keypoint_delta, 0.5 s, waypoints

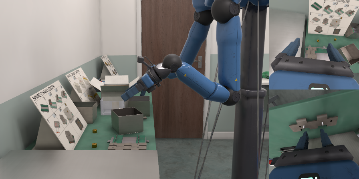R 46 462 2049, -36 93 2, -4 0 -100, 42. L -34 246 1139, -81 57 12, 14 0 99, 94. Base. Camera 512, 0 19 98, 100 1 0

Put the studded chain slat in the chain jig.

R489531502500501498500500498 L500500500 B500500500
